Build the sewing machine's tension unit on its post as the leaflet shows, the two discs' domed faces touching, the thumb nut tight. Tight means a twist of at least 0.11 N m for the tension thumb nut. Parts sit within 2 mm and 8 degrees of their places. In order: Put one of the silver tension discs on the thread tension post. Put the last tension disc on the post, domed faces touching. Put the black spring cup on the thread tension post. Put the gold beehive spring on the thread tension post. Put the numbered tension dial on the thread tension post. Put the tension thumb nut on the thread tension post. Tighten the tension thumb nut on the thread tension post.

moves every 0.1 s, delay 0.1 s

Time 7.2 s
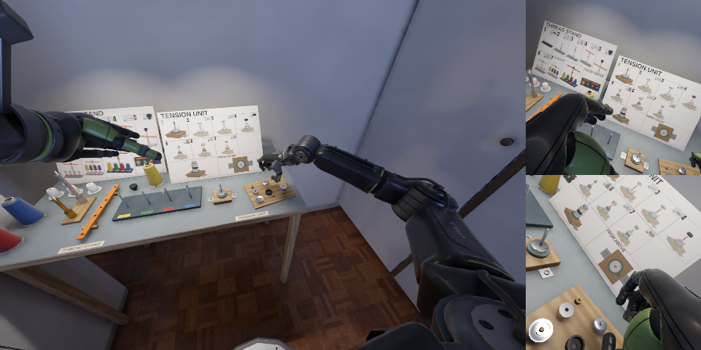C539 R504610385490599510432486572024t516519607i517574608m506544574r490540566l479539560e585576319 L443544325552567553574496433096t515512623i521394624m504394625r487393622l472396602e377550252

R494514521492500492500
R496512510497500496500
R500508502
hold
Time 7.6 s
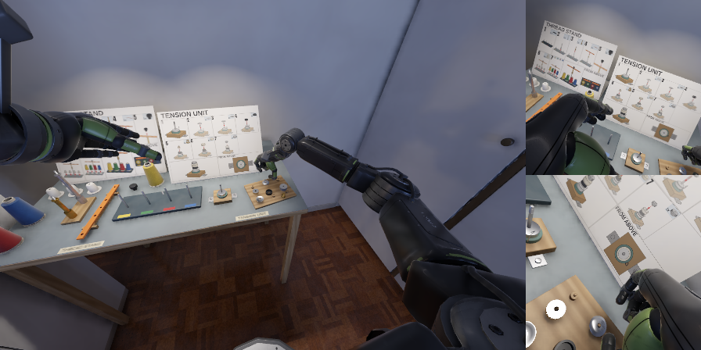C539 R503616391500600500431500572025t516519607i517575608m506544574r490540566l478539560e576575323 L443544325552567553574496433096t515512623i521394624m504394625r487393622l472396602e378550252

hold
hold
R500500500
R500505500
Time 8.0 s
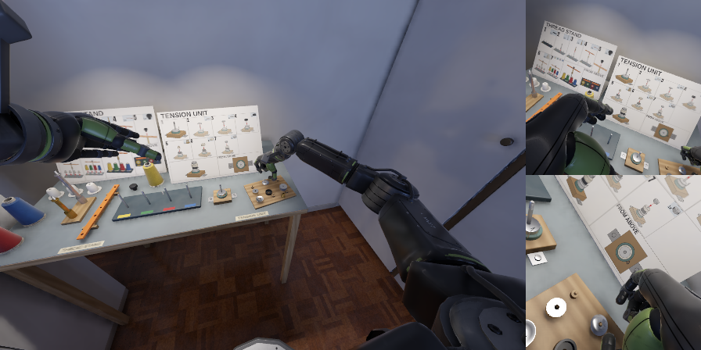C539 R503616392500600500431500573025t516519607i517575608m506544574r490540566l478539560e576576323 L443544325552567553574496433096t515512623i521394624m504394625r487393622l472396602e378550252

R500511500
R500517501
R500520502500500500500
R500519501
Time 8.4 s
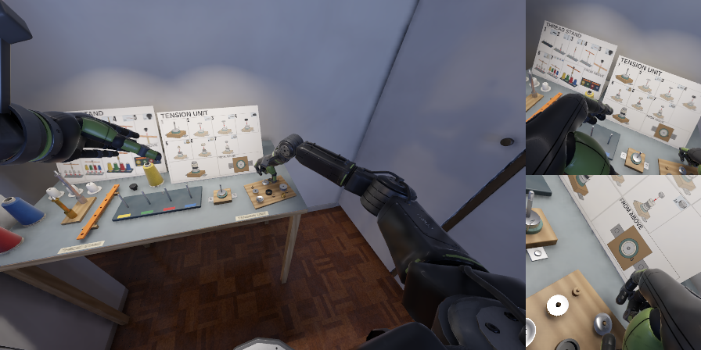C539 R503622392500600500431500573025t516519607i517575608m506544574r490540566l478539560e575579322 L443544325552567553574496433096t515512623i521394624m504394625r487393622l472396602e378550252

R500514500
R500510499
R501507498
hold
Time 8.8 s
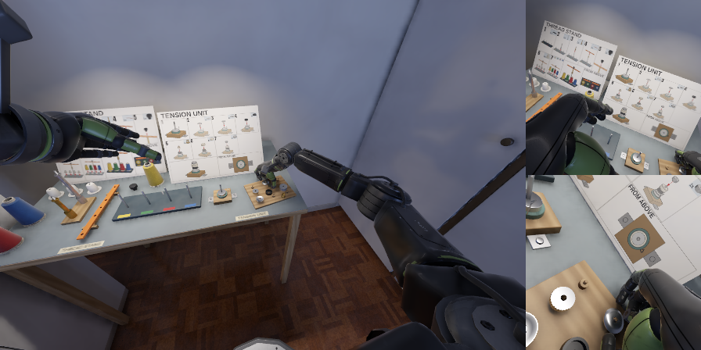C539 R503628393500600500431500573025t516519607i517574607m506544574r490540566l478539560e574581322 L443544325552567553574496433096t515512623i521394624m504394625r487393622l472396602e378550252

R501503498
hold
hold
R501498499t501504500i500496501
R501494498
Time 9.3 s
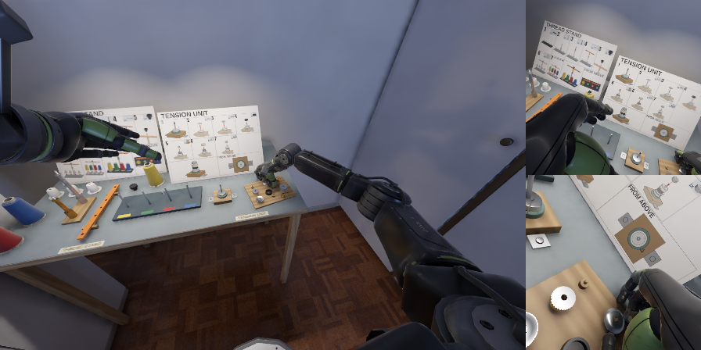C539 R503628393500600500431500573024t516520606i517574607m506544574r490540566l478539560e574581322 L443544325552567553574496433096t515512623i521394624m504394625r487393622l472396602e378550252

R501494499i500496501
Rt500502500i501495500
Rt500503500i501495500
Ri501495500
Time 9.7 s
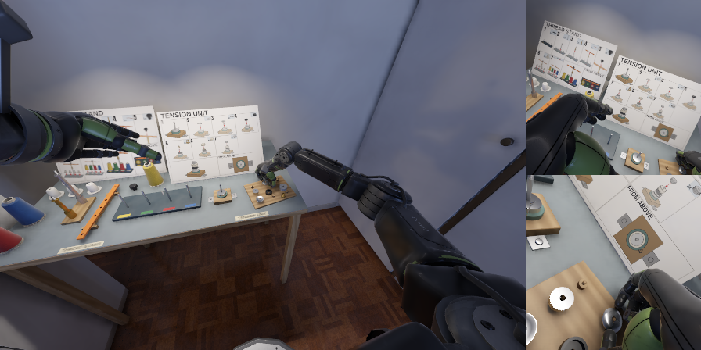C539 R503627393500600500431500573016t517524606i517567608m506544574r490540566l478539560e574580322 L443544325552567553574496433096t515512623i521394624m504394625r487393622l472396602e378550252

Rt500503500i500495500
Rt500498500i500495500
Rt500499500i500499500
R500499499t500502499i500498499m500500499r500500499l500500499
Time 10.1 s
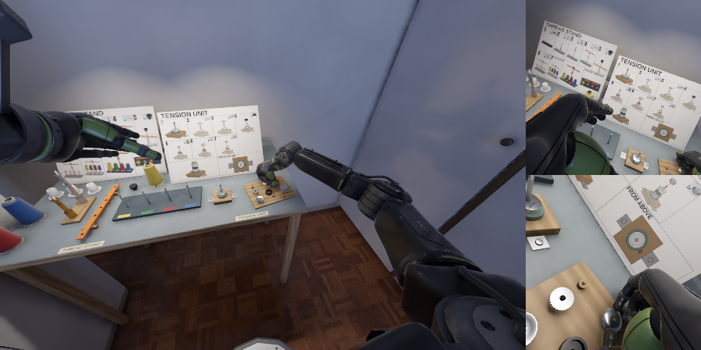C539 R503627393500600500431500573015t517524607i518563608m506543574r490540566l478539560e574580322 L443544325552567553574496433096t515512623i521394624m504394625r487393622l472396602e378550252

Rt501505498i501498498m500500497r500500497l501500497
hold
Rt501504499i501496498m500500497r500500497l501501497
Rt500503500m500500497r500500497l500500498
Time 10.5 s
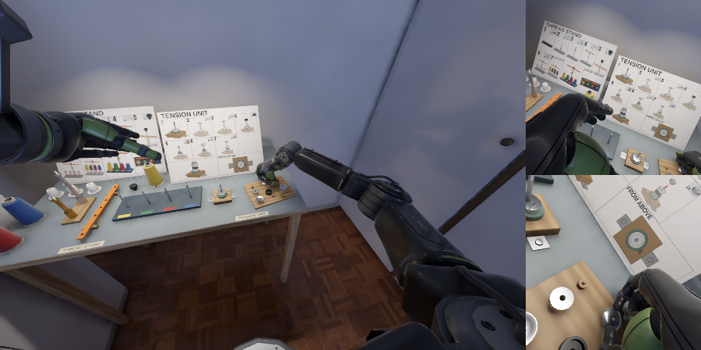C539 R503627393500600500431500573011t518527606i518564607m506544571r490540563l479539557e574580322 L443544325552567553574496433096t515512623i521394624m504394625r487393622l472396602e377550252

R500499499m500500497r500500497l500500498
R499496499i500496499m500500497r500500497l500500498
R499491500
R499488502501500501500t500502498m500500497r500501498l500501498
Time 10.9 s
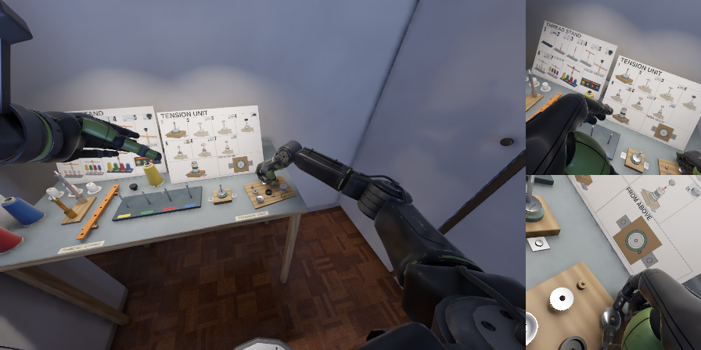C539 R503625393500600500431500573011t517528607i518564608m506544567r490540560l479540554e574579322 L443544325552567553574496433096t515512623i521394624m504394625r487393622l472396602e378550252

R499487503502500502500
R497485507506500505500
R492482511510500509500m500501499r499501499l500501499
R486480510512500511500e505501498
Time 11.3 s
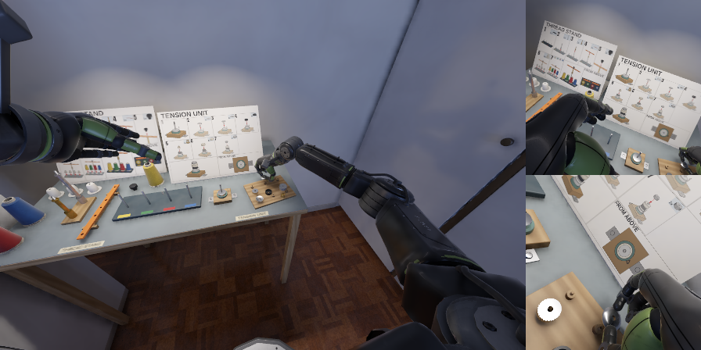C539 R501619397492599508432488572011t517528607i518564608m506544565r490541558l478541552e575579322 L443544325552567553574496433096t515512623i521394624m504394625r487393622l472396602e378550252

R482479507513500512500
R478479503513500513500
R476480499514500513500
R474480496514501513500
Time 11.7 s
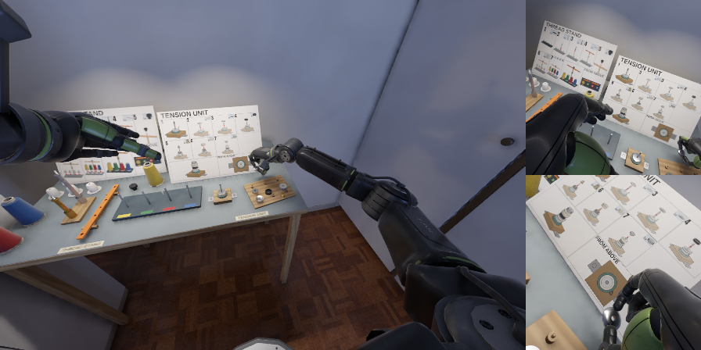C539 R491610399474593527436462567011t517528607i518564608m506545565r490542558l478541552e577582321 L443544325552567553574496433096t515512623i521394624m504394625r487393622l472396602e378550252

R473481492513500512500
R467480487508500508500
R462480484501500502500
R464482484494500495500
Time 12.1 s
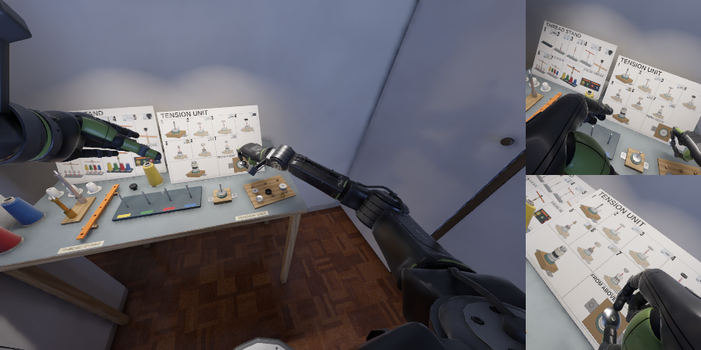C539 R476602395464586537441448562011t517528607i518564608m506545565r490542558l478541552e571586320 L443544325552567553574496433096t515512623i521394624m504394625r487393622l472396602e377550252

R468484484489500489500
R472488481487500487500
R475491479487500487500
R479496476487500487500
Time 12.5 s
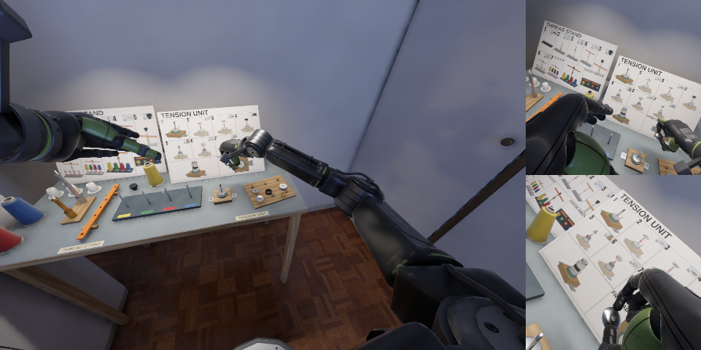C539 R464597387480596521434471570011t517528607i518564608m506545565r490542558l478541552e556578326 L443544325552567553574496433096t515512623i521394624m504394625r487393622l472396602e378550252

R483500474486500487500
R490505475487500488500
R495508478489500489500
R499511486493500493500
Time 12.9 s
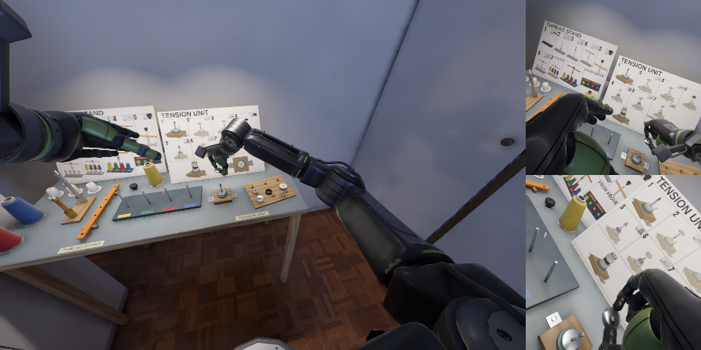C539 R459600376498600502431497573011t517528607i518564608m506545565r490542558l478541552e546572327 L443544325552567553574496433096t515512623i521394624m504394625r487393622l472396602e378550252

R501512494
R502509498
hold
hold
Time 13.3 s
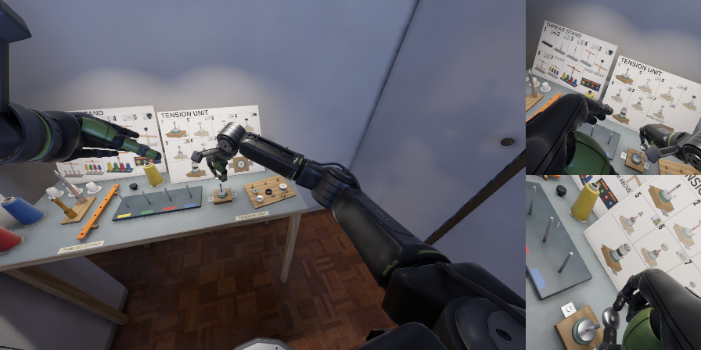C539 R459604374500600500431500573011t517528607i518564608m506545565r490542558l478541552e545574327 L443544325552567553574496433096t515512623i521394624m504394625r487393622l472396602e378550252

hold
Rt499501499i501495498r500501499
hold
R502498500
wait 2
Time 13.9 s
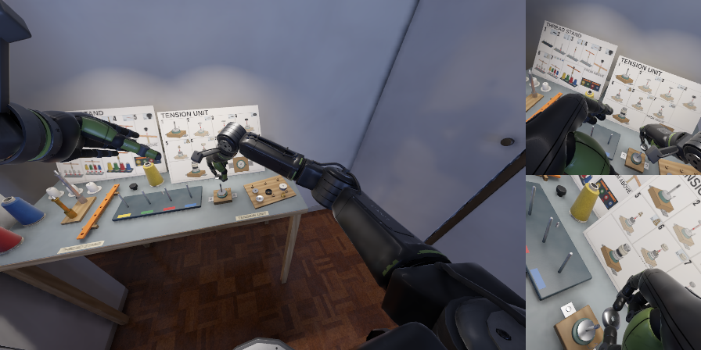C539 R460603374500600500431500573012t517528607i518564608m506545565r490542557l478541552e545574327 L443544325552567553574496433096t515512623i521394624m504394625r487393622l472396602e378550252

hold
R501500499
R501502499
R501504499
R501505499
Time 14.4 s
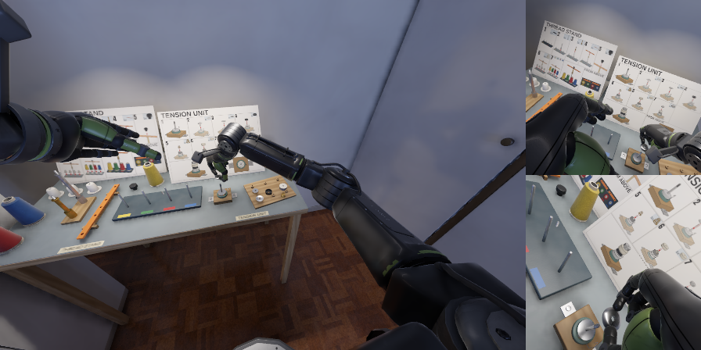C539 R460604374500600500431500573012t517528607i518564608m506545565r490542557l478541552e545574327 L443544325552567553574496433096t515512623i521394624m504394625r487393622l472396602e378550252

R501505499e501500500
R501504499
R501503499
R502505498
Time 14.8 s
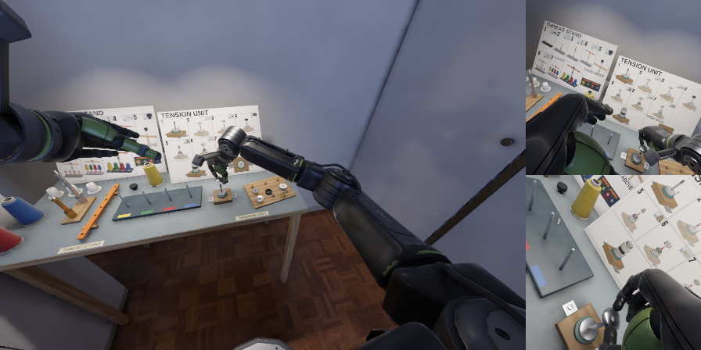C539 R460607374500600500431500573012t517528607i518564608m506545565r490542557l478541552e546575327 L443544325552567553574496433096t515512623i521394624m504394625r487393622l472396602e378550252

R502505499
R501505499
R501504499
R501504499
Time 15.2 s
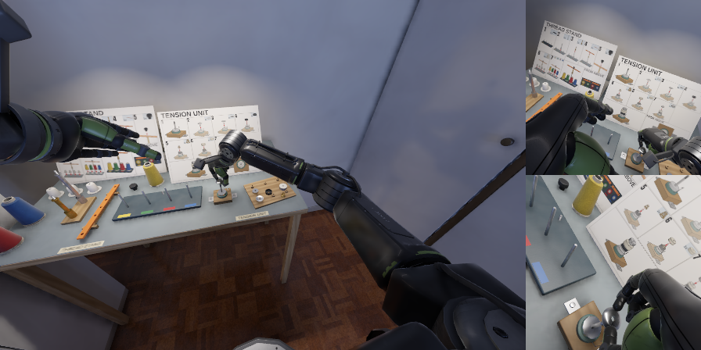C539 R460609374500600500431500573012t517528607i518564608m506545565r490542557l478541552e546576326 L443544325552567553574496433096t515512623i521394624m504394625r487393622l472396602e378550252

R501504499
R502504499
R502504499
R501505499
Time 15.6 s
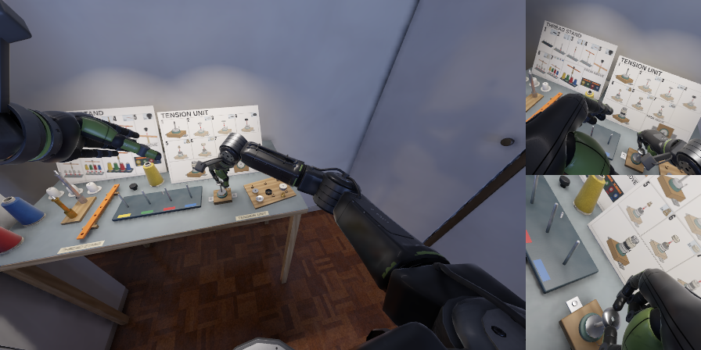C539 R460612374500600500431500573012t517528607i518564608m506545565r490542557l478541552e546577326 L443544325552567553574496433096t515512623i521394624m504394625r487393622l472396602e378550252

R501505499
R501504499
R501504499
R501504499
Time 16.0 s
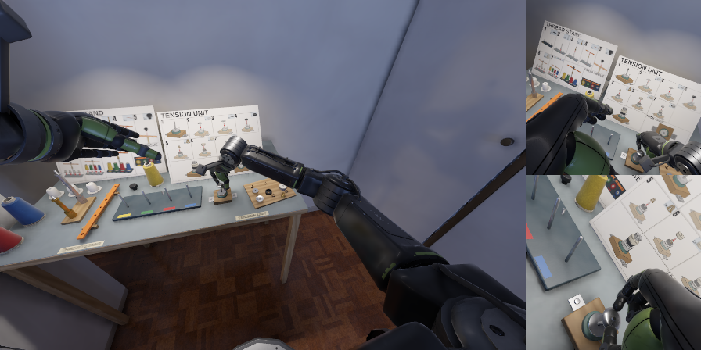C539 R460614374500600500431500573012t517528607i518564608m506545565r490542557l478541552e546579326 L443544325552567553574496433096t515512623i521394624m504394625r487393622l472396602e378550252

R501504500
R501504500
R501504499
R501505499
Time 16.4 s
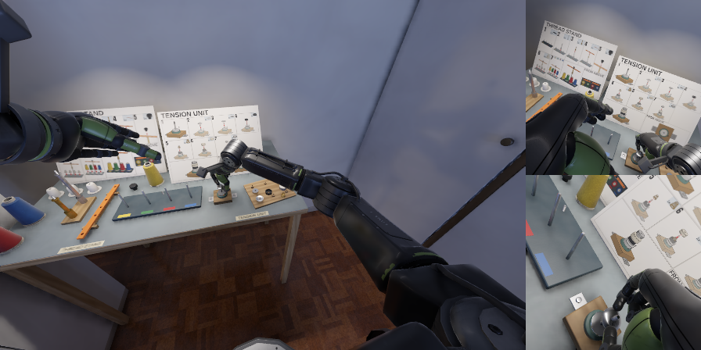C539 R460616374500600500431500573012t517527607i518563608m506545565r490542557l478541552e546580325 L443544325552567553574496433096t515512623i521394624m504394625r487393622l472396602e378550252

R501505499
R501504499
R500503499
R500504499
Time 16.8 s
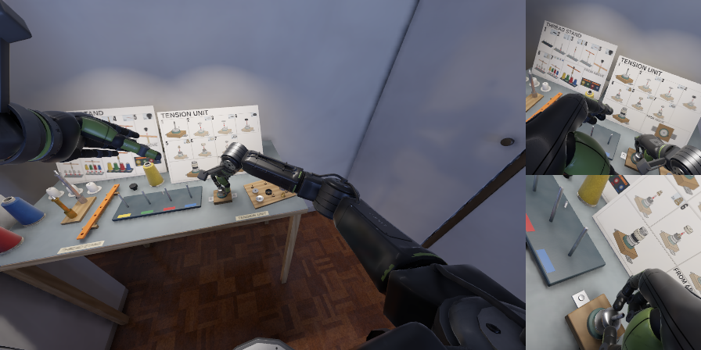C539 R460619374500600500431500573012t517527607i518563608m506545565r490542557l478541552e546581325 L443544325552567553574496433096t515512623i521394624m504394625r487393622l472396602e378550252

R501504499
R501505499
R501505499
R501504499
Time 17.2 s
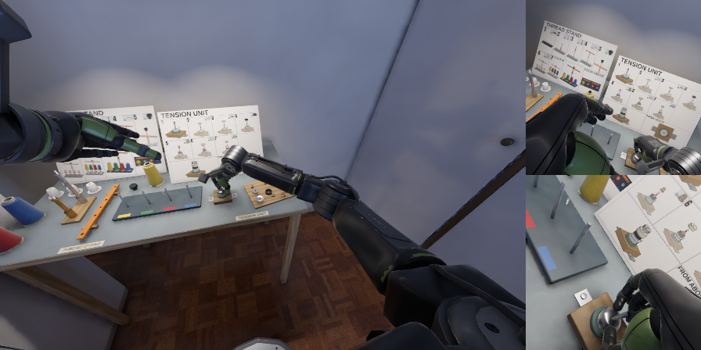C539 R460621374500600500431500573012t517527607i518563608m506545565r490542557l478541552e546582325 L443544325552567553574496433096t515512623i521394624m504394625r487393622l472396602e378550252

R501502499
hold
R501500499
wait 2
Ri500498499
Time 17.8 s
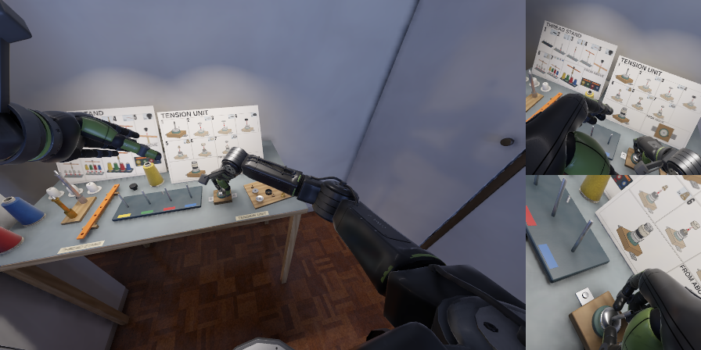C539 R460622374500600500431500573012t517527607i518563608m506545565r490542557l478541552e546583324 L443544325552567553574496433096t515512623i521394624m504394625r487393622l472396602e378550252

Rt500501500i500500501
Rt500498500i500502500
Rt500495500i500504500
Rt499490500i499512500m500499502r500500502l500500502
Rt498491501i498513500m500499505r500498503l501498503
